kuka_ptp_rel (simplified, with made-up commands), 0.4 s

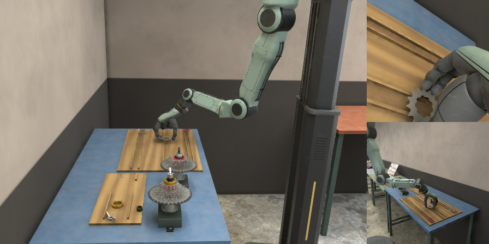R joints 41 12 83 25 -67 -42, 555 -288 40, 1 2 -100, 100 -5 1, 57, tips 19 15 149, 31 92 150, 8 92 150, -13 50 73. Torso joints 752. Base. Camera 298 1452 678, 9 -95 -30, -99 -10 2

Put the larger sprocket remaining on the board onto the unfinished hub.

PTP_REL {A1 -0.79, A2 -1.25, A3 5.24, A4 -1.04, A5 -3.28, A6 2.52}
GRIP(42.4)
